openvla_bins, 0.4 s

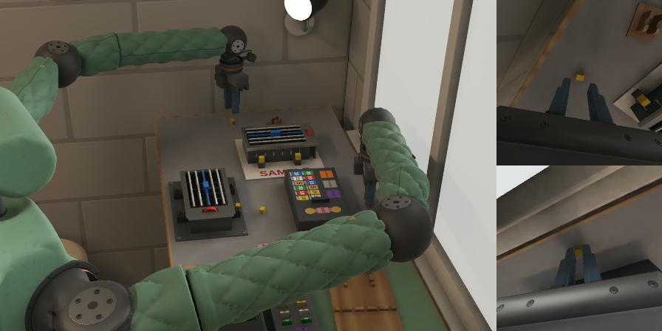R 303 82 1931, -1 84 54, -5 54 -84, 13. L -48 -172 2265, -1 85 53, 57 44 -69, 28. Base. Camera 1127, 1 -84 -54

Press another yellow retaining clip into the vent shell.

122 84 101 128 127 128 0 128 128 128 128 128 128 64 128 128 128
